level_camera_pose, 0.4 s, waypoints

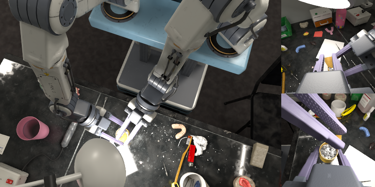R -63 773 65, 62 72 -31, -45 0 -89, 46. L -57 712 47, -47 64 -61, -79 0 61, 20. Camera 877, 0 96 26, 100 0 0
R484693266562572469455500411046 L486678262453564439421500561020

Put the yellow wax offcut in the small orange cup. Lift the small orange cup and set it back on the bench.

R484693264563572470457500410040 L484683264450561439422500563015
